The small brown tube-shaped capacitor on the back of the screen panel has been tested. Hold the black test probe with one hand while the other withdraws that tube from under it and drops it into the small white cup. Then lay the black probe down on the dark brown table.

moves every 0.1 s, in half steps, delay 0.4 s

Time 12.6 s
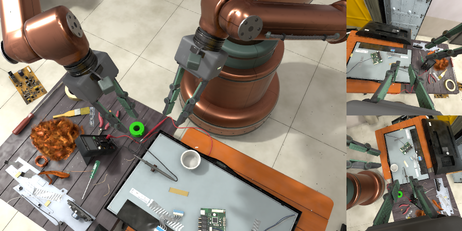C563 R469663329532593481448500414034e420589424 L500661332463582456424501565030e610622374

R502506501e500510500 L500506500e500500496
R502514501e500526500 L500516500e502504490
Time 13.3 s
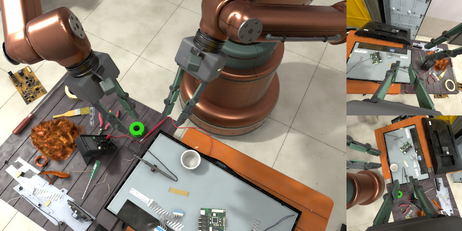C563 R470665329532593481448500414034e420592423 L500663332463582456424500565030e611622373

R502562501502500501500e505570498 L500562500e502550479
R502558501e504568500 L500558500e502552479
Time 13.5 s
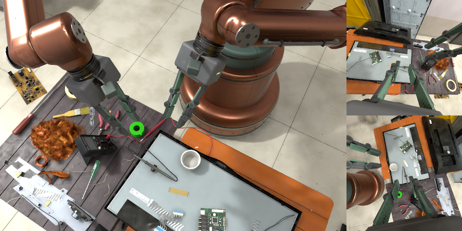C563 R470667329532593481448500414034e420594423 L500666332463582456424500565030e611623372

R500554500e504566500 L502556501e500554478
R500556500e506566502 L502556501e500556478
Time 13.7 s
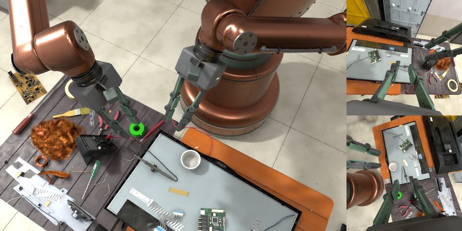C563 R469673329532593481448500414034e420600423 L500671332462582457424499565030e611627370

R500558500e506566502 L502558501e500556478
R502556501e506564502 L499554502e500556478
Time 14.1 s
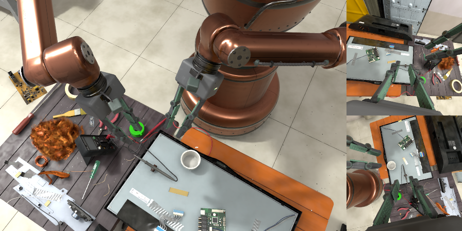C563 R470684329532593481448501414034e421614423 L500682332462582457424499565030e612638366

R500556500e506564502 L502556501e500558478
R500554500e507564503 L502554501e499556478
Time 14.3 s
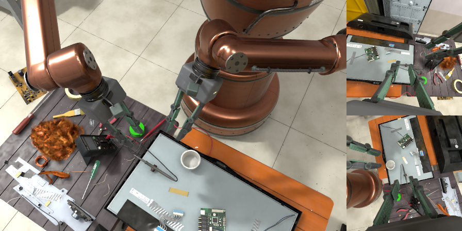C563 R470688329532593482448501414034e422619423 L500686332462582457424499565030e612642364

R500552500e508562501 L502552501e499556478
R502552501e508562501 L500552500e499556478
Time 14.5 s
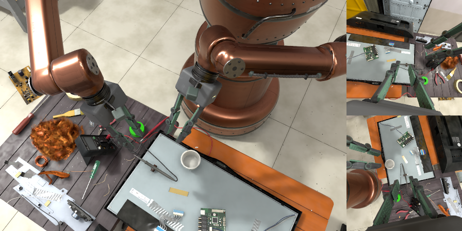C563 R470692329532593482448501414034e422622424 L500690332462582457424499565030e612644363

R502552501e508560501 L500552500e499556478
R500552500e508560501 L500554500e499556478
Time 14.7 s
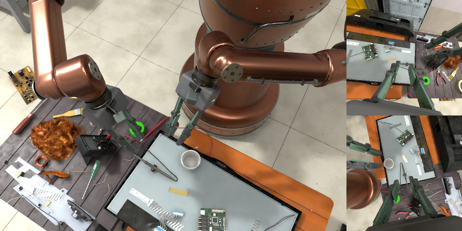C563 R470697329532593482448501414034e423629424 L500696332462582457424499565030e612651361

R499552502e507560503 L502552501e499556478
R499552502e509560504 L502552501e497556477
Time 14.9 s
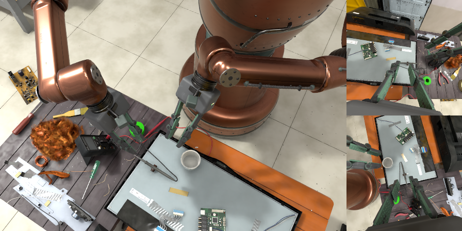C563 R470702329532593482448501414034e423634424 L500700332462582457424499565030e612656359

R502552501e509560504 L501552503e497558477
R502552501e509560504 L499552502e495556476
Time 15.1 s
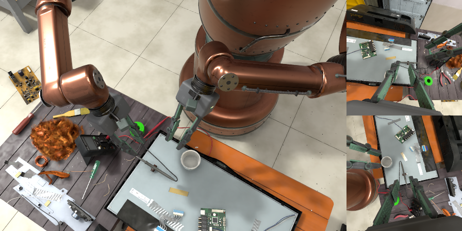C563 R470705329532593482448501414034e424637424 L500703332462582457424499565030e612658358

R502552501e510560502 L499550502e495556476
R499552502e511562505 L500552500e495556476
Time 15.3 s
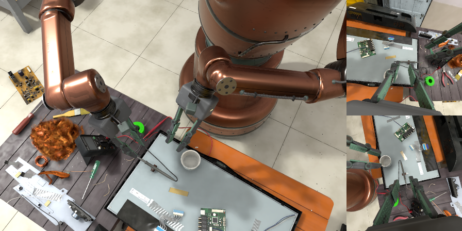C563 R470710329532593482448501414034e425644425 L500708332462582457424499565030e612665355

R500550500e513562505 L500550500e496554474
R500544500498500499500e513560505 L502544501e494552474
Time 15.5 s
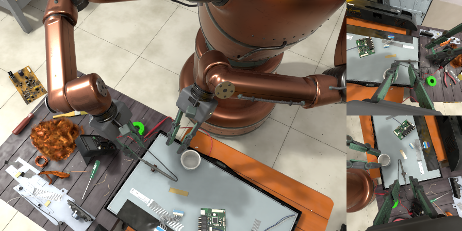C563 R470713329532593481448500414034e425646425 L500712332462582457424499565030e612667354

R502532501e510550506 L501530503e493540475
Re508536506 L501518503e494522482
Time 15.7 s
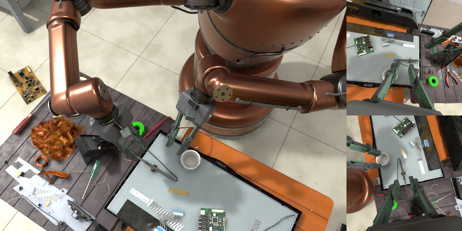C563 R470718329532593481448500414034e426651425 L500716332462582457424499565030e612672352

L500506500498500499500
hold
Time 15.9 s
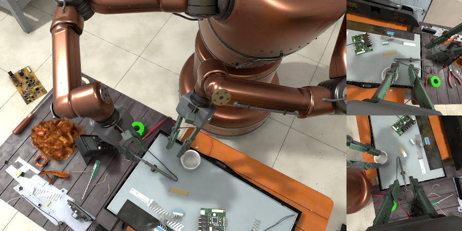C563 R469722329532593481448500414034e427656425 L500720332462582457424499565030e611676350

hold
hold
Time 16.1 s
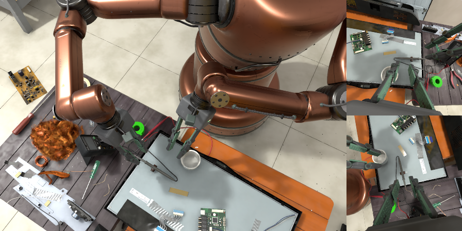C563 R470725329532593481448500414034e428661426 L500723332462582457424499565030e611680348

R502516501
R504530502
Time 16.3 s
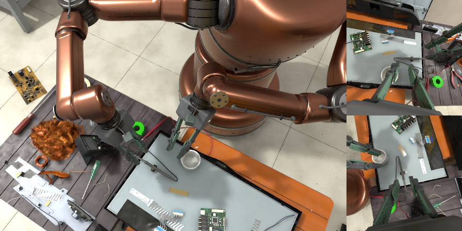C563 R470725329532593481448500414034e428663426 L500723332463582456424500565030e611681347

R506550500
R511562500
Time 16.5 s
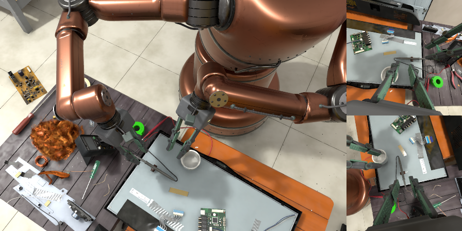C563 R470725329532593481448500414034e428663426 L500723332463582456424500565030e610681347

R512564498
R513558499
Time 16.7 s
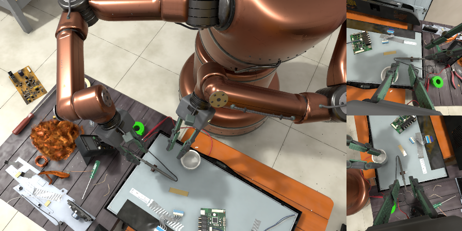C563 R470727329532593481448500414034e428664426 L500723332463582456424500565030e610681347

R512548496
R510538496
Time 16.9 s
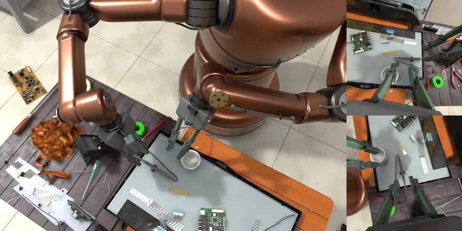C563 R470730329532593481448500414034e429664426 L500723332463582456424500565030e610681347

R508524497
hold
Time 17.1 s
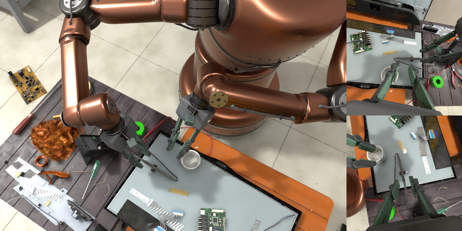C563 R471735329532593481448500414034e429666426 L500723332463582456424500565030e610681347

hold
R502500501500500500466
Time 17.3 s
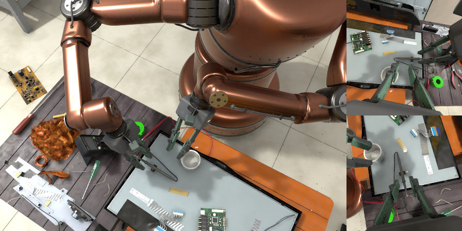C563 R472740328532593481448500414034e429669425 L500723332463582456424500565030e610681347

hold
hold
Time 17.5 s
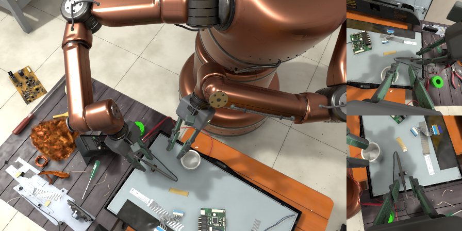C563 R473741328532593481448500414034e429669424 L500723332463582456424500565030e610681347

hold
hold
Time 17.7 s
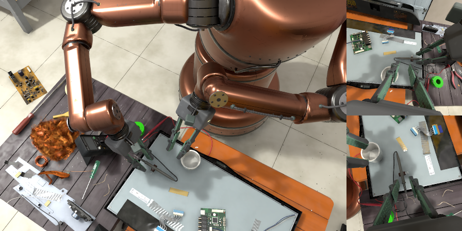C563 R473742328532593481448500414034e429669424 L500723332463582456424500565030e610681347

hold
hold
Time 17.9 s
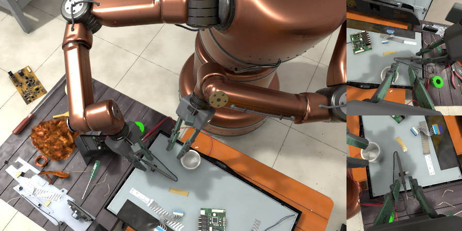C563 R473742328532593481448500414026e429669424 L500723332463582456424500565030e610681347

hold
R501498498 L499500502
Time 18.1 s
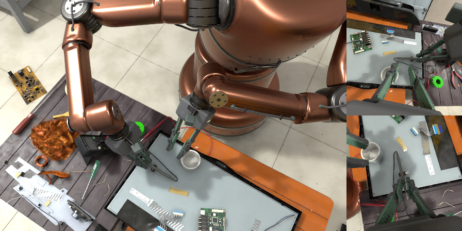C563 R473742328532593481448500414010e429669424 L500723332463582456424500565030e610681347

R500494496500496500500 L488508502
R498490490500490500500 L473520502
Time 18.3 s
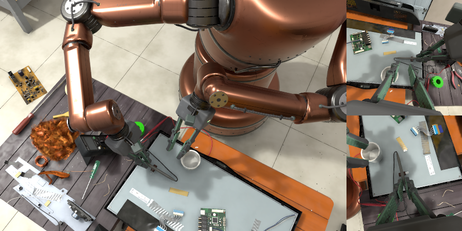C563 R473742328532593481448500414010e429669424 L500723332463582456424500565030e610681347

R494484482501482503500 L454536502e459486509
R490480476502474505500 L440546503e447468508
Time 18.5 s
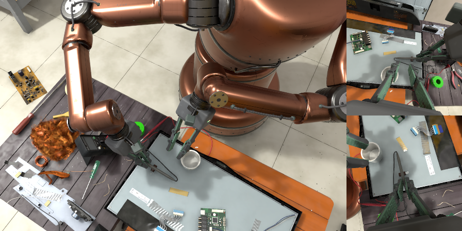C563 R473742328532593481448500414009e429669424 L500723332463582456424500565030e610681347

R490476472502470505500 L443544502e448458506
R490476472502468505500 L454536502e458470508
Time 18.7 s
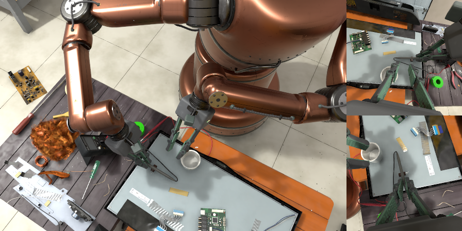C563 R473741328532593482450500413009e429669423 L499724332463582456424500565030e609681348

R493478475500474504500 L471520501
R494484482500480504500 L487510501
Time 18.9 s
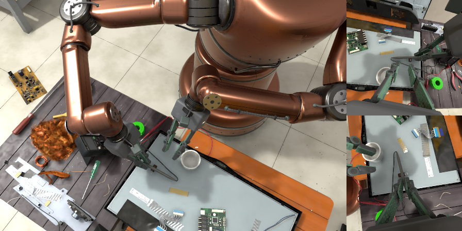C563 R472740327533593483454500411009e429669422 L496727332463582456424500565030e607681348

R498490490
hold
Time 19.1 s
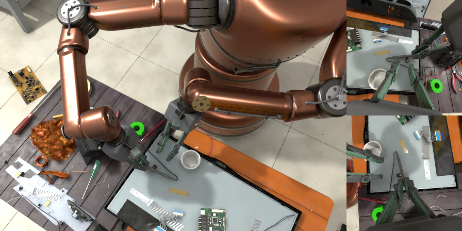C563 R471738324532594487462500408009e428667418 L491731333463582456424501565030e603678349

hold
hold
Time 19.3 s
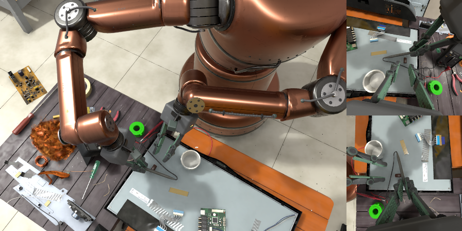C563 R471737322532594490469500405009e427666413 L488733333463582456424500565030e600676350

L496508494
L489520489
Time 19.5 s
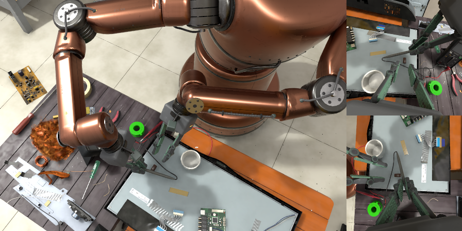C563 R470736321532594491472500404009e427665411 L488733333463582456424500565030e599676350

L482538481500502500500
L478548475
L476550475
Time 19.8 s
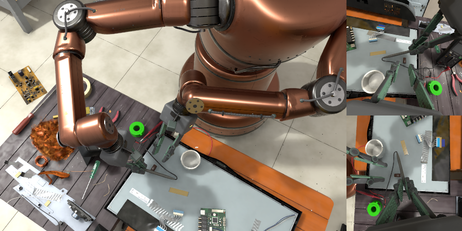C563 R470736321532594491472500404009e427665411 L488733333463582456424500565030e599676350

L480546476
L484536480
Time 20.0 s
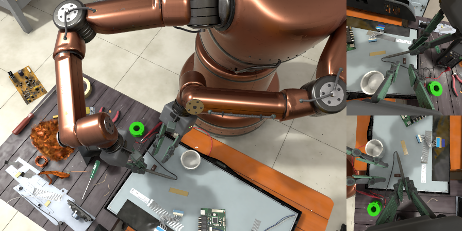C563 R470736321532594491472500404009e427665411 L487734332463582456424500565030e599676350

L487528486
hold
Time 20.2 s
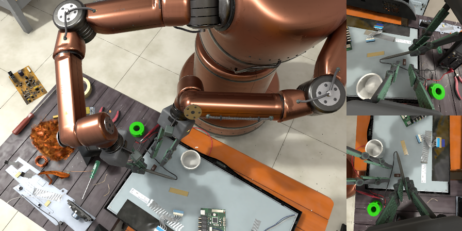C563 R470736321532594491472500404009e427665411 L485739330463582457424500566030e596678352

L497508497
hold
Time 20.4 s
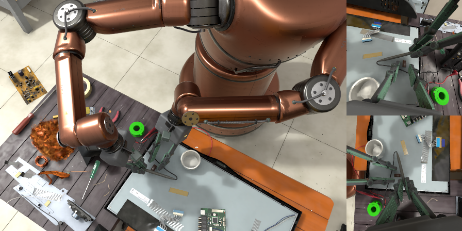C563 R470736321532594491472500404009e427665411 L484742328463582457425500566030e595679353

L501502498500500500470
hold
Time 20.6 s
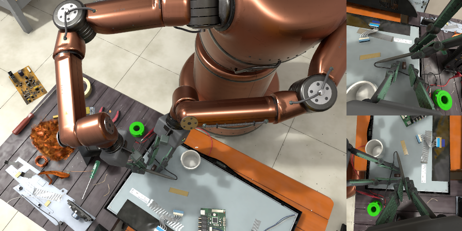C563 R470736321532594491472500404009e427665411 L482744327463582457425500566030e594680354

hold
hold
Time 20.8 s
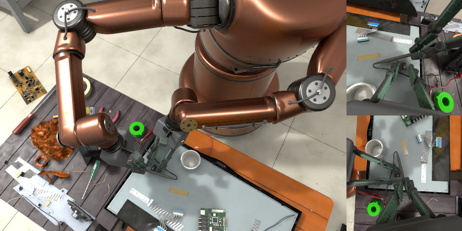C563 R470736321532594491472500404009e427665411 L482745326462582457425500566030e594680355

hold
hold
hold
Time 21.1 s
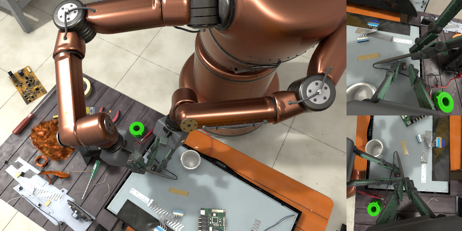C563 R470736321532594491472500404009e427665411 L482745326462582457425500566030e594680355

hold
hold
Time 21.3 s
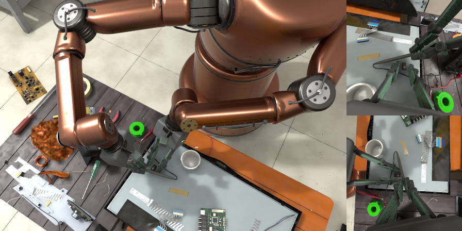C563 R470736321532594491472500404009e427665411 L482745326462582457425500566026e594680355

hold
hold
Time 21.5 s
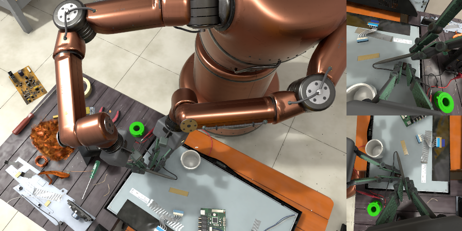C563 R470736321532594491472500404009e427665411 L482745326462582457425500566013e594680355

hold
L506486507
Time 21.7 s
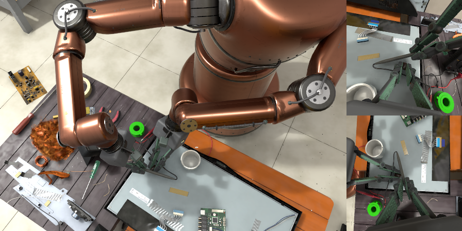C563 R470736321532594491472500404009e427665411 L482745326462582457425500566013e594680355

L512470514
L520448526
L531432530
L550432530503500499500
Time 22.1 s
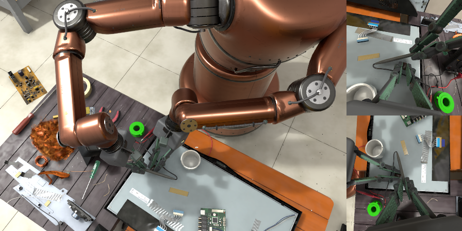C563 R470736321532594491472500404009e427665411 L482745326462582457425500566013e594680355

L572442524506500496500
L599466513508500492500
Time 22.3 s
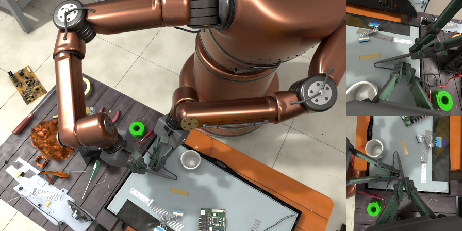C563 R470736321532594491472500404009e427665411 L483743327462582457425500566013e594680354

L616486503510500491500
L613504500
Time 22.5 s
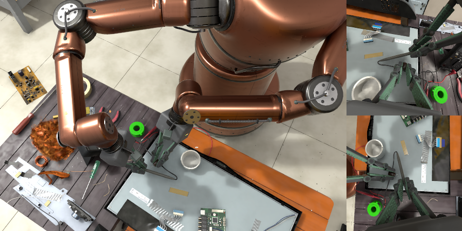C563 R470736321532594491472500404009e427665411 L485738330462582457425500566013e597678352

L600514499508500492500
L577520502
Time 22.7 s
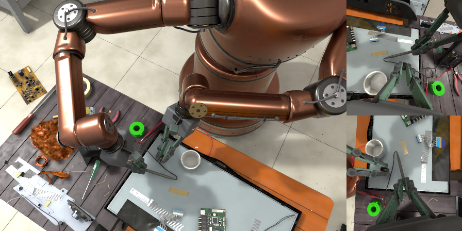C563 R470736321532594491472500404009e427665411 L493733332463583458425500566013e604676347

L557520504
L535514504
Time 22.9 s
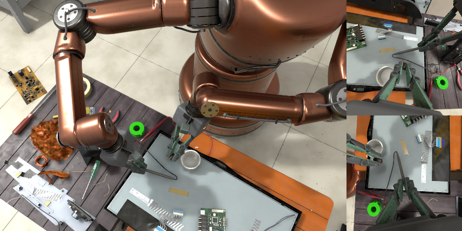C563 R470736321532594491472500404009e427665411 L503732331465585460425500566013e613676344

L518508503
hold
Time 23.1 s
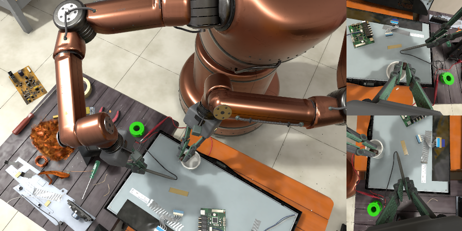C563 R470736321532594491472500404009e427665411 L510734331466586461425500566013e619677343

hold
hold
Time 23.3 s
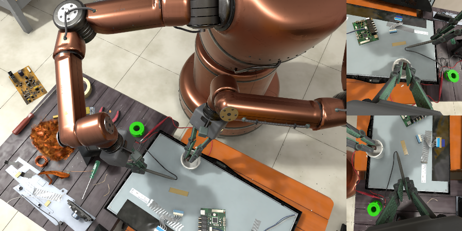C563 R470736321532594491472500404009e427665411 L513735332467586462425500566013e622678343

L500498500500500500511
hold
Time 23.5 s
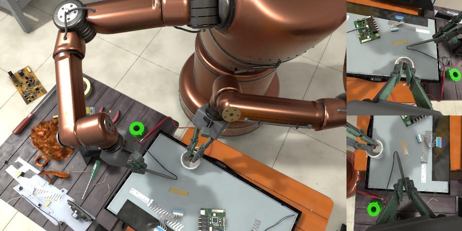C563 R470736321532594491472500404009e427665411 L514736332467586462425500566013e622678342

hold
hold
R498498504 L501496503
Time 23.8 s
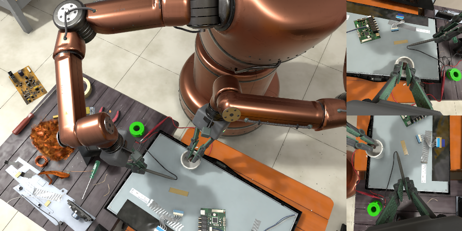C563 R470736321532594491472500404009e427665411 L514736332467586462425500566013e622678342

R492496514 L505484504
R481494529499504497500 L510468508500500500509
